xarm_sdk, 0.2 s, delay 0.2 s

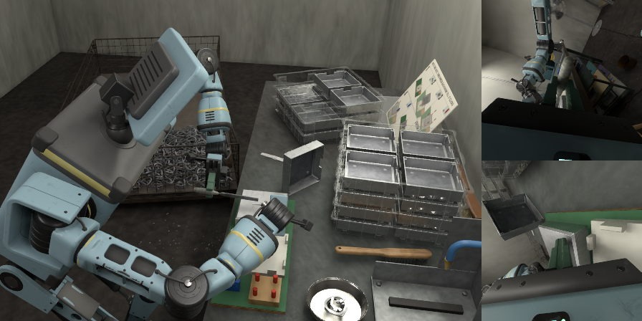R 559 127 67, -4 78 -62, 3 -62 -78, 0. L 334 179 83, 12 -99 -8, -9 7 -99, 17. Base. Camera 662 -1001 989, -16 82 -54, 98 19 0
right.set_servo_cartesian([559.1, 126.7, 66.6, -128.3, -0.3, 2.9])
right.set_gripper_position(0)
left.set_servo_cartesian([334.0, 179.4, 82.7, -94.5, -4.9, -172.8])
left.set_gripper_position(131)
base.move(0.0, 0.0, 0.0)

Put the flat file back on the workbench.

right.set_servo_cartesian([558.9, 125.7, 63.7, -128.8, -0.2, 3.0])
right.set_gripper_position(3)
left.set_servo_cartesian([344.2, 199.0, 82.5, -101.7, 16.5, -176.7])
left.set_gripper_position(0)
base.move(0.0, -0.1, 0.0)
